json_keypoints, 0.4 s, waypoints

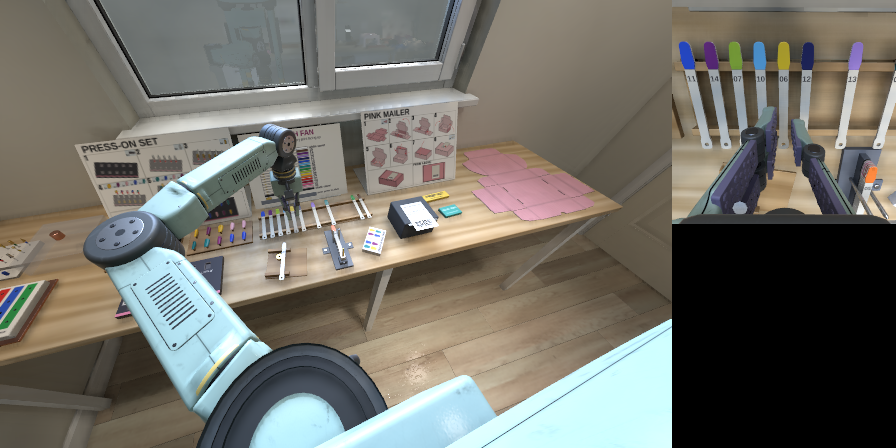R 776 -80 68, -1 0 -100, -9 -100 0, 14. Base. Camera 230 -28 588, 63 -24 -74, -35 -94 0
{"arm": {"points": [776.9, -80.0, 188.3, 777.5, -63.2, 68.3, 774.3, -97.4, 68.4]}, "base": [0.0, 0.0, 0.000]}

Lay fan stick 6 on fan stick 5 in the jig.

{"arm": {"points": [777.6, -80.0, 151.4, 779.4, -63.0, 31.4, 776.2, -97.2, 31.4]}}
